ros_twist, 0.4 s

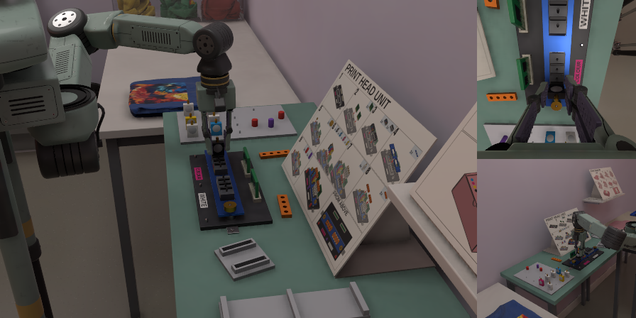R 563 81 81, 1 0 -100, -97 23 -1, 29. Base. Camera 182 -994 644, 33 82 -47, 93 -38 -1

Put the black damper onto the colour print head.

twist: {linear: {x: 0.000, y: 0.001, z: -0.022}, angular: {x: 0.00, y: 0.00, z: 0.00}}
gripper: {position: 0.020}
cmd_vel: {linear: {x: 0.000, y: 0.000}, angular: {z: 0.000}}
